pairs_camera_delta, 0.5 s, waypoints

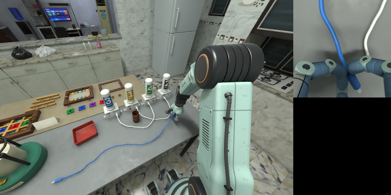R 214 154 751, -1 73 68, 6 -68 73, 1, tips 0 0 131, 12 10 131, -9 5 130. Base. Camera 678, 0 -73 -68

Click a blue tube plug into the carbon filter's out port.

position x=+58 y=-67 z=+72 rotation rx=+0.3 ry=-25.8 rz=-24.3 grip=+18 thumb thumb_x=+0 thumb_y=+20 thumb_z=-20 index index_x=-27 index_y=-19 index_z=-28 middle middle_x=+23 middle_y=-14 middle_z=-26 | base forward=+0 left=+0 turn_left=+0.0
